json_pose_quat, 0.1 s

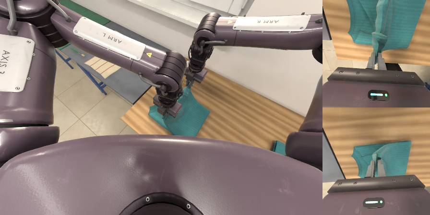R 500 -135 183, 0 -1 -100, -58 -82 0, 8. L 323 -11 182, 0 0 -100, -57 -82 0, 7. Base. Camera 121 6 665, 43 2 -90, 4 -100 0
{"right": {"position": [0.500, -0.135, 0.183], "rotation": [0.003, 0.953, -0.302, 0.000], "gripper": 0.008}, "left": {"position": [0.323, -0.011, 0.182], "rotation": [0.002, 0.954, -0.301, -0.002], "gripper": 0.007}, "base": [0.000, 0.000, 0.000]}

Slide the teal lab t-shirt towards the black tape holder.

{"right": {"position": [0.499, -0.136, 0.184], "rotation": [0.002, 0.953, -0.302, 0.001], "gripper": 0.007}, "left": {"position": [0.322, -0.012, 0.182], "rotation": [0.001, 0.954, -0.301, -0.001], "gripper": 0.004}, "base": [0.009, 0.013, 0.000]}
